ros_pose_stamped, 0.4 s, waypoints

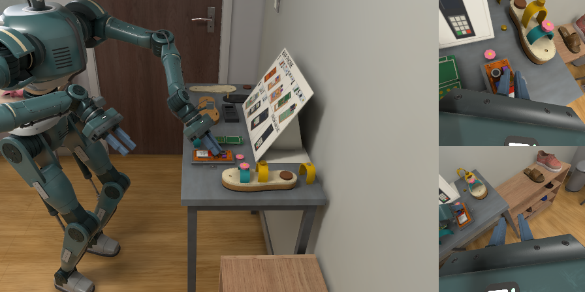R 445 -259 145, 81 -13 -57, -16 -99 0, 26. L 655 -44 49, 71 -17 -68, -23 -97 0, 11. Base. Camera 908 -1060 749, -20 81 -55, 96 26 5
right_pose: {position: {x: 0.4448, y: -0.2592, z: 0.1452}, orientation: {x: 0.884, y: -0.074, z: 0.460, w: 0.037}}
right_gripper: {position: 0.0257}
left_pose: {position: {x: 0.6554, y: -0.0435, z: 0.0490}, orientation: {x: 0.912, y: -0.107, z: 0.394, w: 0.045}}
left_gripper: {position: 0.0106}
base: {forward: 0.0000, left: 0.0000, turn_left: 0.000}

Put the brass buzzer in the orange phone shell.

left_pose: {position: {x: 0.6564, y: -0.0437, z: 0.0393}, orientation: {x: 0.911, y: -0.107, z: 0.395, w: 0.045}}
left_gripper: {position: 0.0086}
